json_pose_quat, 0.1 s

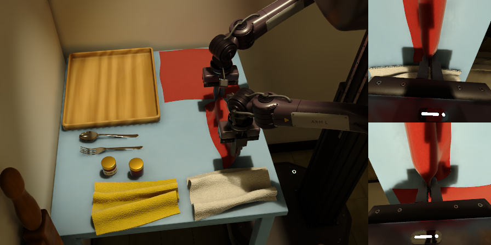R 313 -155 43, 0 0 -100, 100 -1 0, 5. L 302 78 44, 0 0 -100, -100 0 0, 4. Base. Camera 549 809 1039, -8 -65 -75, -99 12 0
{"right": {"position": [0.313, -0.155, 0.043], "rotation": [0.001, 0.709, 0.705, 0.002], "gripper": 0.005}, "left": {"position": [0.302, 0.078, 0.044], "rotation": [0.001, 0.706, -0.708, 0.001], "gripper": 0.004}, "base": [0.000, 0.000, 0.000]}

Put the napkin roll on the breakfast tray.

{"right": {"position": [0.314, -0.155, 0.055], "rotation": [0.000, 0.709, 0.705, 0.001], "gripper": 0.006}, "left": {"position": [0.304, 0.078, 0.056], "rotation": [0.001, 0.706, -0.708, 0.000], "gripper": 0.005}}
